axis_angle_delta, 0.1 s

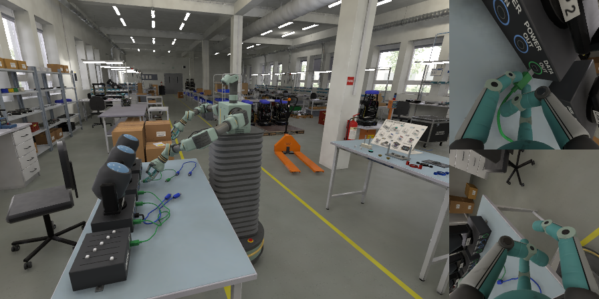R 466 -382 1018, 65 1 -76, -76 0 -65, 36, tips 0 29 102, 21 13 147, -22 13 146. L 670 217 895, 65 3 -76, 76 -4 65, 22, tips 0 -28 102, 14 -4 150, -14 -3 149. Base. Camera 582 1650 1505, -27 -92 -29, -96 28 1

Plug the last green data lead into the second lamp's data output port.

right position: 0.0 0.0 0.0; gripper: 3.6; thumb: 0.0 0.0 -0.1; index: 0.0 0.0 0.1; middle: 0.0 0.0 0.0
left position: 0.6 0.0 0.1; rotation: 0.18 0.30 -0.94 0.8; gripper: 0.7; thumb: 0.0 -0.1 0.0; index: -2.1 0.2 -0.9; middle: 1.9 0.2 -0.8
base: 0.0 0.0 0.0
